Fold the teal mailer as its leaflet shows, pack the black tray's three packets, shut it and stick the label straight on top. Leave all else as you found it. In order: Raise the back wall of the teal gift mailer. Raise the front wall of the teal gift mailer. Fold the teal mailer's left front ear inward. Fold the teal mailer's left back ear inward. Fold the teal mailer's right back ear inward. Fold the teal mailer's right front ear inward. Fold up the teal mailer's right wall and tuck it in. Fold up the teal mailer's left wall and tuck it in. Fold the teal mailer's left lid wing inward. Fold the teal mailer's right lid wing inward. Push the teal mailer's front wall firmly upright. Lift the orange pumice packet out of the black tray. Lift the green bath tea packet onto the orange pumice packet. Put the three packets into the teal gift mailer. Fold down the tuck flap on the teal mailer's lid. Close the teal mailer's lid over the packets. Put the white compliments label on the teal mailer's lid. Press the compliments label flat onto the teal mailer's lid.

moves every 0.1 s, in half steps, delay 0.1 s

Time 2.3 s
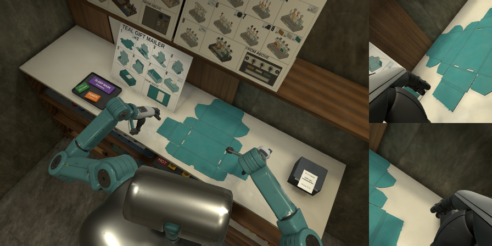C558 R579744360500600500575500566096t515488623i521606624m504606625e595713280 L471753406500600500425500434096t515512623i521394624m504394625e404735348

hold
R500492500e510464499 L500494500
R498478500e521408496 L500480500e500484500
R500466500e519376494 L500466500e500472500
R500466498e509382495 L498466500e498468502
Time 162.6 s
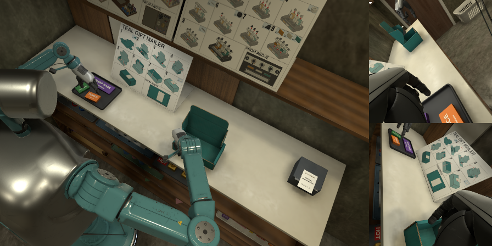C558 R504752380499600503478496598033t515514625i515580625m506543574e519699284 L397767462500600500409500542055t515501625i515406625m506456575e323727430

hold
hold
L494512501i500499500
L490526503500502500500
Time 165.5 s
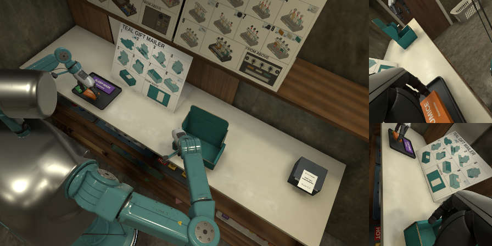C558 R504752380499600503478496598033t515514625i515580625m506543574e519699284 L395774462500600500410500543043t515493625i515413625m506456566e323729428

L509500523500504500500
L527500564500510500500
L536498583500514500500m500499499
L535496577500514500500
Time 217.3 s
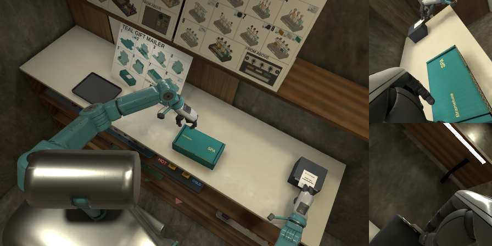C558 R634765343546552572528415544000t515541624i516554626m507543566e560736249 L512756407492600501402491516020t515477624i515429626m506456574e428714388

R498496498
R495492491
R488486480m500501499
R480476467
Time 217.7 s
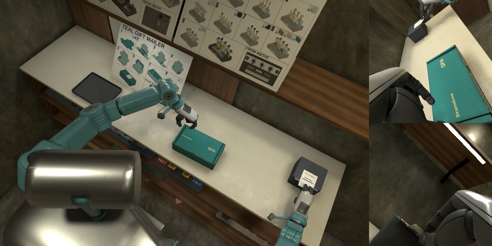C558 R634764342546553572528415544000t515541624i516553626m507543564e560736248 L513756407491600501402491516020t515477624i515429626m506456574e428714388

R474472463
R469464458
R460460463498500502500
R443466491493502505500
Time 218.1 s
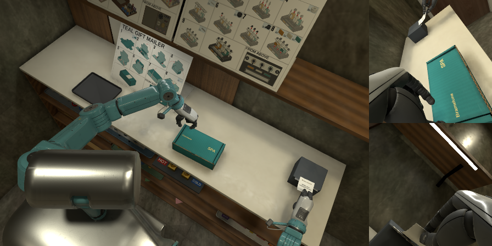C558 R629758335546553571529415545000t515542623i516552626m507544563e557736236 L513756407492600501402491516020t515477624i515429626m506456574e428714388

R426476526487504509500
R413480550482504512500
R408480560482504512500
R406480561482504514500
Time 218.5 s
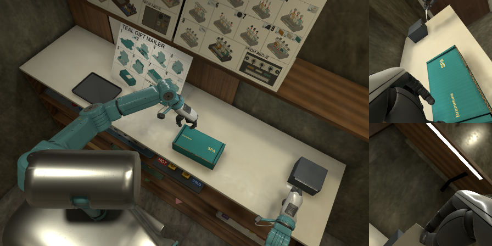C558 R614753338544562566535421551000t515542623i517552626m507544563e546743234 L513756407491600501402491516020t515477624i515429626m506456574e428714388

R406482563480504514500
R406482563480504514500
R406484563484504512500t501507498e446526580
R404488561489502509500e467512559
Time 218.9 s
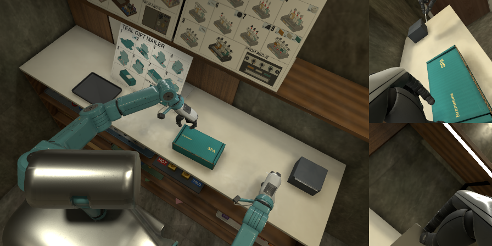C558 R594749350539574555543432560000t515542623i516552626m507544563e531754250 L513756407491600501402491516020t515477624i515429626m506456574e428714388

R402492559494498503500e486504535
R403494555500494500500e494502517
R401498555506492497500e495502511
R401500553511490493500e495500507
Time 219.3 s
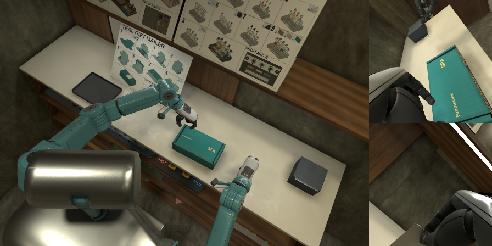C558 R574747363536578552545437563000t515541624i517552626m507544563e526756259 L513756407491600501402491516020t515477624i515429626m506456574e428714388

R401502553513490491500e495500509
R401502551513488491500e494500513
R404506549515490492500e492502517
R412514546517492490500e488502519
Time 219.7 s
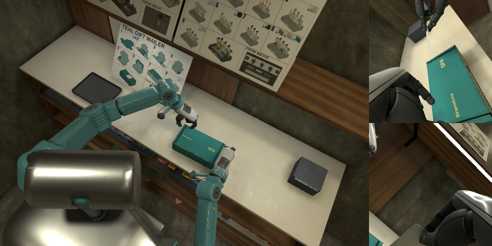C558 R553747374537571560537429560000t515541624i517552626m507544563e524756262 L513756407491600501402491516020t515477624i515429626m506456574e428714388

R418520543520496488500e482502520
R423526539522498486500e475502521
R433526534522498488500e479500522
R461516520513498493500e490500513
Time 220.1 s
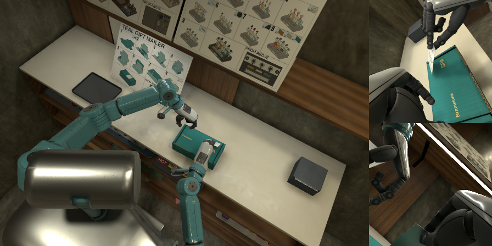C558 R536750384540559570529419551000t515541624i517552626m507544563e520756266 L513755407491600501402491516020t515477624i515429626m506456574e428714388

hold
hold
hold
R502502504504506504500e497500508
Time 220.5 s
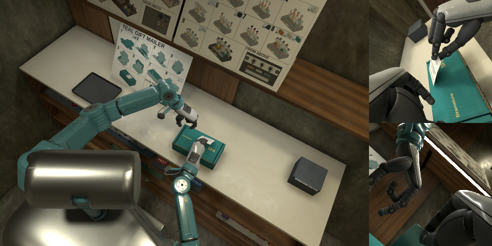C558 R531752386541553574526415546000t515541624i517552626m507544563e519756268 L513756407492600501402491516020t515477624i515429626m506456574e428714388

R501506508505510507500
R501506510503510506500e496498520
R501506508503508506500e504496517
R500506504
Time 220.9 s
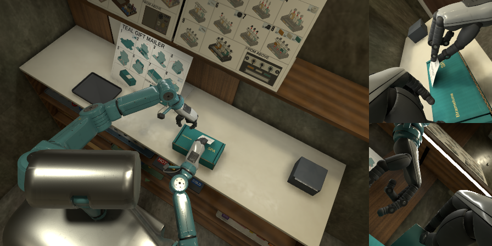C558 R531753388543553573532415543000t515541624i517552626m507544563e518756271 L513756407492600501402491516020t515477624i515429626m506456574e428714388

R500508500
R498510498 L502502498
R497514494 L506504497
R495516489 L515504490
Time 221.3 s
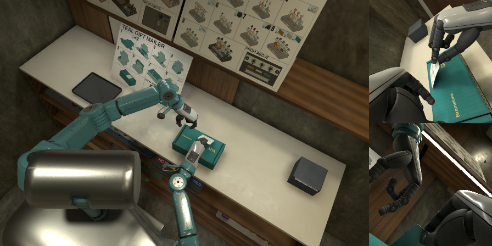C558 R531755388544553573534415541000t515541624i517552626m507544563e519756271 L513756407492600501402491516020t515477624i515429626m506456574e428714388

R493518487 L526506483
R493520487 L543510473
R493524489 L557514464
R495524491 L568516456
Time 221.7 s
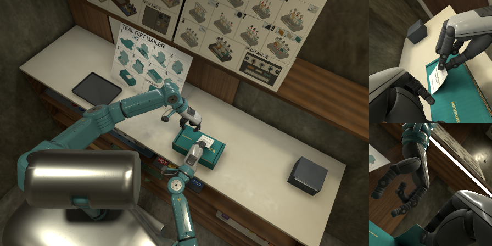C558 R530758386544553573534416541000t515541624i517552626m507544563e518756269 L518757404491600501402491516020t515477624i515429626m506456574e432715386

R495522491 L568516456
R497514494 L544510471
Rt502506498i502489495
R500500502 L500500500
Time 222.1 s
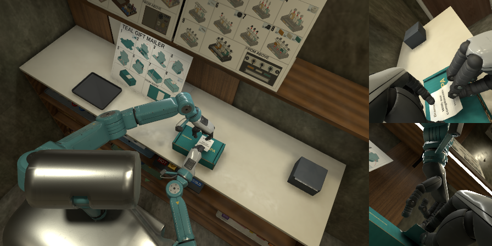C558 R529763384544553573534416541000t515541624i517552626m507544563e518757268 L530760395491600501402491516020t515477624i515429626m506456574e444714380

hold
hold
hold
L500514500
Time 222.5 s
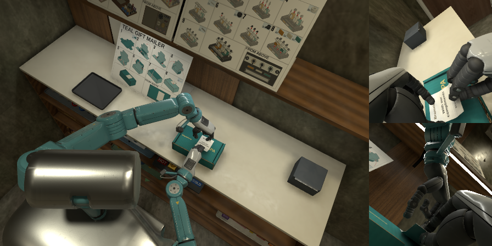C558 R529763384544553573534416541000t516541624i517551625m507544563e518757268 L531760395491600501402491516020t515477624i515429626m506456574e443714380

L500526500
L500534498
L500532498
L500520498500502500500
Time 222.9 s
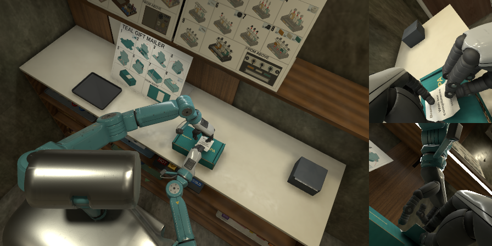C558 R529763384544553573534416541000t516541624i517551625m507544563e518757268 L531764395492600501402491516020t515477624i515429626m506456574e444716379

L496518500
L496516500
hold
Li499496501
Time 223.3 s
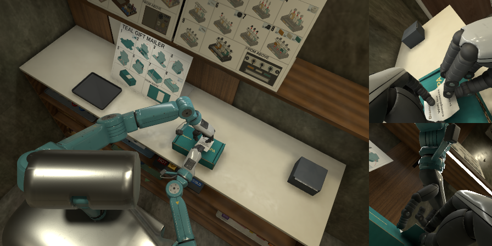C558 R529763384544553573534415541000t516541624i517551625m507544563e518757268 L531765395493600501402493517019t515477624i515431625m506456574e444716379

Rt501504499i501495498 L496516500
Rt499500500i500499500 L496520500i499495501
Rt500499500i500501500 Li499494501
Rt500498500i500502500 L494522501
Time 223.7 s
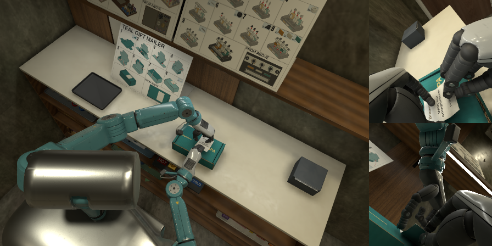C558 R529763384544553573534415541000t516540624i517552625m507544563e518757268 L531765395494600501402493517018t515477624i515432625m506456574e444716379

R500502500t501497500i500502500 L494524501i499493501
R498502498t500497500i499503500 Li500492501
R497500494t500494500i499506500m500500502 Li500491502
R493500489t500494500i499506500m500499507
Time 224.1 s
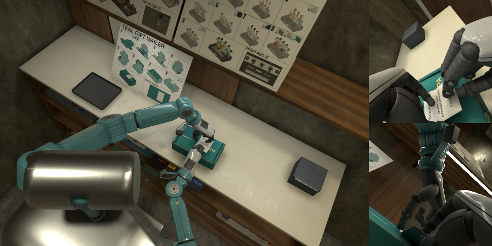C558 R528763384544553573534415541000t515537624i516554625m507544563e518757268 L531765395494600501402494517018t515477624i515432624m507456574e444716379

R490498481t500495500m500500505 Li499490502
R483498474t500497500m500500503 Li499489502
R481500476m500500502 Li498488502
R486498484i500501500 Li497486502
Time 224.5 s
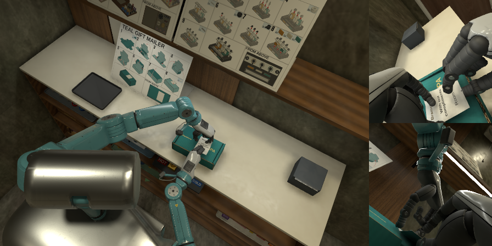C558 R528763381544553573534415541006t515530625i516560625m507544569e517757265 L531765395494600501402494517018t515477624i517433624m506456574e444717379

Rt500499499m500500502
R495500495t500500499m500500502 Li497486502
Rt500503500m499500502 Li497486502
Rm499500502 Li497485502
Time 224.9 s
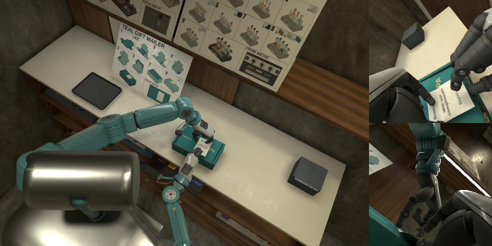C558 R525762378544553573534415541007t515530624i516561625m507544571e517757263 L531765395494600501402494517019t515477624i516431625m506456574e444717379

Rm500500502
R504502504m500500502 Li496484501
R505504507m500500502 Li496484501
Li496483501
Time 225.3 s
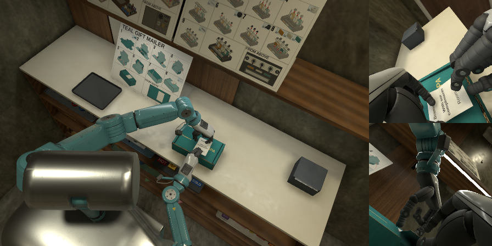C558 R525763378544553573534415541004t515533624i516561625m506544573e517757263 L531765395494600501402494518019t515477624i516431625m506456574e444717379

R504502504
Li496482501
hold
Li496481501
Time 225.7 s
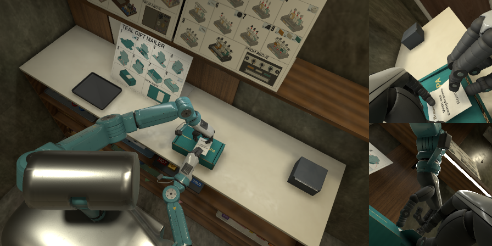C558 R526763379544553573534415541004t515533624i516561625m506544574e517757263 L531765394494600501402494518019t515477624i515431625m506456574e444717379

L499524510
L501524512
L502524514i496481500
L502526516i496481500
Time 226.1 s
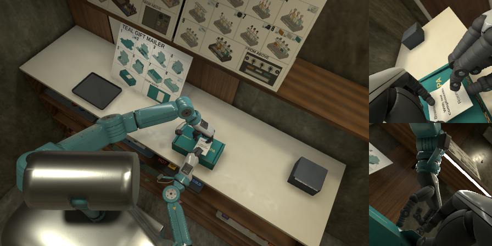C558 R526763379544553573534415541004t515533624i516561625m506544574e517757263 L531765395494600501402494518019t515477624i515430626m506456574e444716379

Li496480500
hold
Li498486500
hold
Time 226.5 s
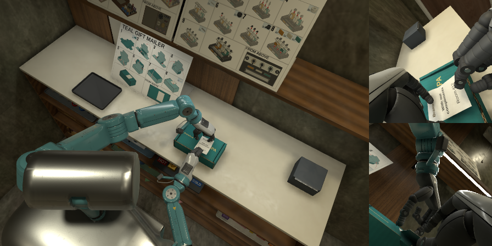C558 R526763379544553573534415541004t515533624i516561625m506544574e517757263 L532765396494600501402494518022t515477624i514425625m507456574e445715378

Li498488501
Li498489501
Li499489501
Li499490501
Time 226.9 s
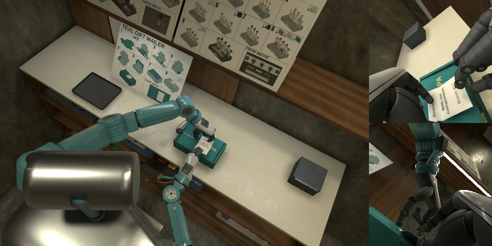C558 R526763379544553573534415541004t515533624i516561625m506544574e517757263 L532765397495600501402494518022t515477624i514426625m507456574e445715378

hold
L496526504i499491501
Li499491501
Li499492501
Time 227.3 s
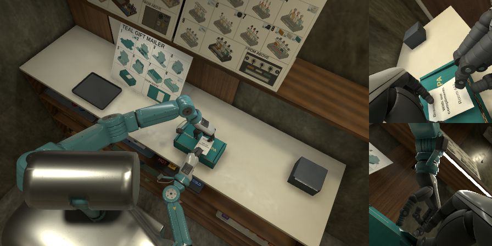C558 R526763379544553573534415541004t515533624i516561625m506544574e517757263 L532765397495600501402495517021t515477624i515426626m507456574e445715378

hold
Li499493501
hold
Li499494501
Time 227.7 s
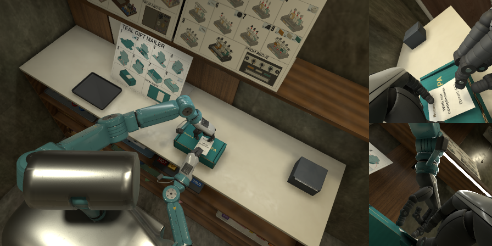C558 R526763379544553573534415541004t515533624i516561625m506544574e517757263 L532765397495600501402495517021t515477624i515426626m507456574e445715378

hold
Li499495501
R506500501496500502500t500504500i500497500 L494524503
R517492496483500506500t500505500i500496500e519498496 L494518503
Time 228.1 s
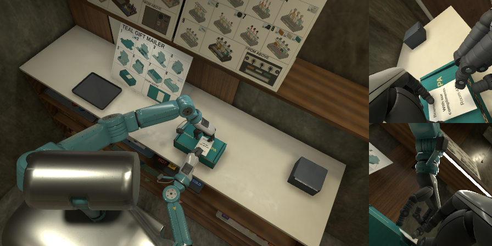C558 R526763379544553573534415541004t515533624i516561625m506544574e517757263 L532765397495600501402495517021t515477624i515427626m507456574e445715378

R525486491473498509500t500505500e539494497 L494510503i499496501
R529484489466496512500t500505500i501495500e548490504 L496504504
R531488494466496514500t500505500i501496500e543490511 L496498504i500498500
R534494500468498516500t500505500i501495500e538488521 L498494504i500499499
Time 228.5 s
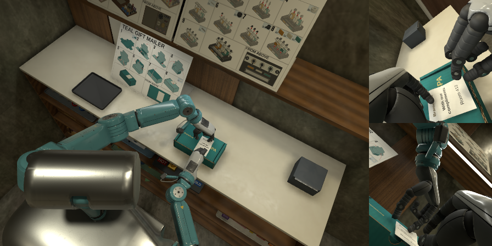C558 R530761377539567563538425555000t516538624i516557625m506544574e523756263 L532765397493600501402493517022t515477624i515425627m507456574e445715379

R538500504470498517500t500502500 L498490502i500501499
R537504506470500519500t500505498i500495498m500500499 L500490500500502502500i500502499
R535504508472500517500t500509497i501490497m500500497 L500494502500504500500i500503500
R527506507476500515500t500506498i501494498 L500496502500506500500i500504500
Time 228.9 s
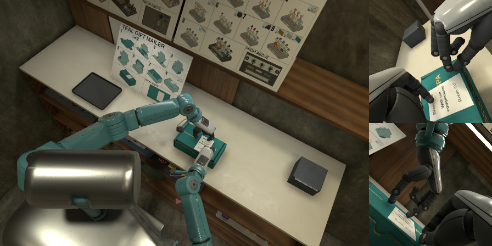C558 R537761377530583547545444570000t515541625i517553626m506544574e531754268 L531763397492600501402491518022t515478624i515425626m507456574e445714379

R520510504483500510500t500504499i501496499m500500497 L498500502500506500500
R512516503491500505500m500500497 L498508500
R506524503m500500497 L500518500
R502528502500500502500i500496499 L500524500
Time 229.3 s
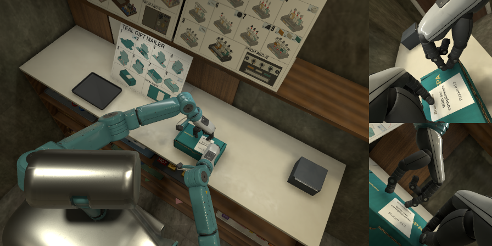C558 R541763377523590536548457576000t515542624i517553626m506544570e534751273 L531763397492600502403492521020t515478624i515428626m507456574e446713379

R500526500 L500524500
R500516500
Rt501506497i502491496m500500499 Li500499500
Rt501508496i502488495m500500497 Li501498500
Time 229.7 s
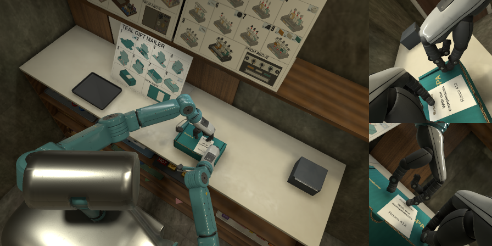C558 R541766377522590537549457576000t515544624i516555626m506544568e534752272 L531765397493600502402493521019t515478624i515430625m507456574e446714378

Rt501507497
Ri502490496m500500497
R504514502m500501497 L496520500i500497501
R504520502t501506497i502491497 L498522500
